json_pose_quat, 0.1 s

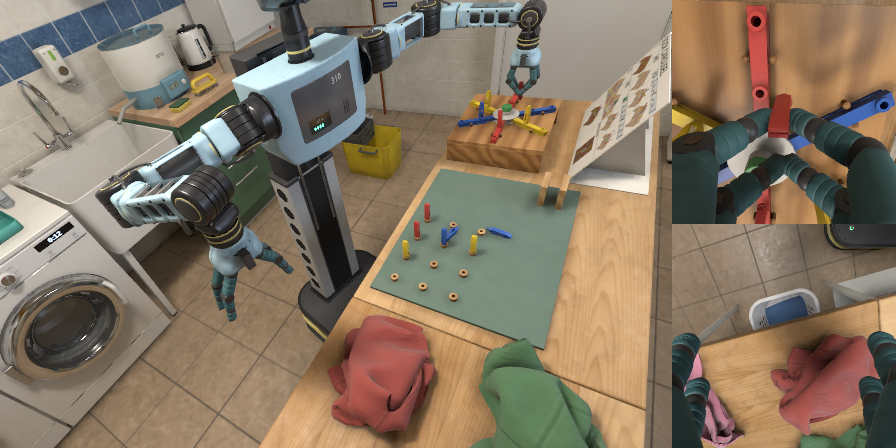R 361 -440 258, 0 0 -100, 0 100 0, 112, tips 19 -66 131, 19 66 131, -19 66 131, -19 -66 131. L 330 620 160, 0 1 -100, 96 28 0, 5, tips 19 8 130, 19 -13 131, -19 -4 129, -19 5 129. Base. Camera 840 -543 776, -62 40 -68, 68 71 -19
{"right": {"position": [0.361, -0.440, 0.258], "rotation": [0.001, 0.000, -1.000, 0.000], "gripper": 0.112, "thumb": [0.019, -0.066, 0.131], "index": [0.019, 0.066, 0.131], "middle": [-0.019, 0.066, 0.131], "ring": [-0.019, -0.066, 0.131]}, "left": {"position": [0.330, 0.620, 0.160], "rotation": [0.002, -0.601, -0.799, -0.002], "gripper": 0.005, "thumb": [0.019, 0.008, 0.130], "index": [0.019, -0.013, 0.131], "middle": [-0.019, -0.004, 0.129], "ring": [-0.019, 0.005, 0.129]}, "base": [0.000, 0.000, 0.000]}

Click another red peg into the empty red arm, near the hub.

{"left": {"position": [0.328, 0.620, 0.159], "rotation": [0.004, -0.601, -0.799, 0.002], "gripper": 0.000, "thumb": [0.019, -0.018, 0.114], "index": [0.018, 0.031, 0.096], "middle": [-0.019, 0.032, 0.098], "ring": [-0.019, -0.031, 0.098]}}
